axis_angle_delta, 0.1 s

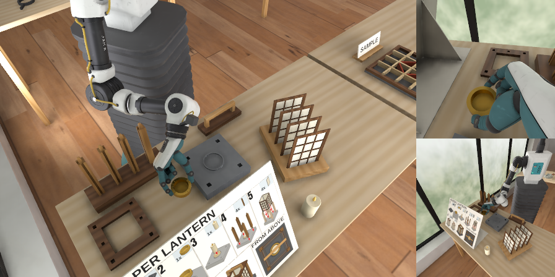R 392 -480 91, 54 -34 -77, -53 -85 0, 34, tips 15 13 124, 15 79 125, 6 45 63, -10 43 56, -22 42 51. Base. Camera 647 -817 833, -26 56 -79, 92 39 -3

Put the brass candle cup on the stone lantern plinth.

position: -0.1 0.0 0.1; gripper: 1.9; thumb: 0.1 1.5 -0.2; index: 0.1 -1.6 -0.2; middle: 0.0 0.0 0.0; ring: 0.0 0.1 0.0; little: 0.1 -0.1 0.0
base: 0.5 -0.4 3.4
